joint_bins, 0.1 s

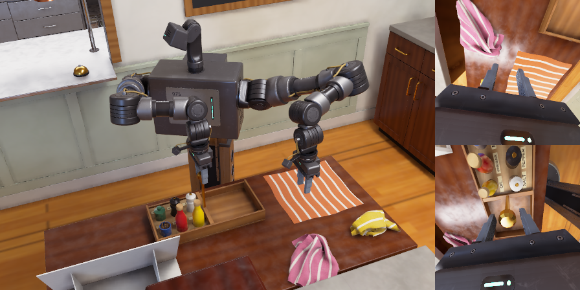R joints 108 -11 -91 106 -81 16 85, 361 74 212, 0 0 -100, -83 -56 0, 50. L joints 146 61 -143 122 -76 20 81, 401 451 242, 0 0 -100, -87 -49 0, 40. Torso joints 765. Base. Camera 1634 423 1272, -80 -18 -57, -19 98 -4

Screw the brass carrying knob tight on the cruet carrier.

130 128 126 129 131 129 87 117 128 128 128 128 128 128 128 92 128 128 128 128
